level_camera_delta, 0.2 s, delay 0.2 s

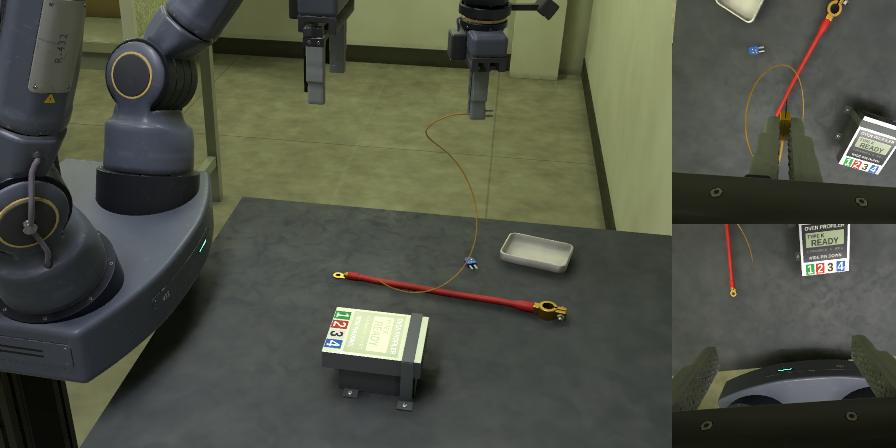R -11 361 1040, 0 100 0, -21 0 -98, 110. L 200 444 1146, 0 100 0, 4 0 -100, 7. Base. Camera 746, 0 48 88, 100 0 0

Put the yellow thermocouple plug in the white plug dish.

R501500500 L574517548500527500493 B500500500
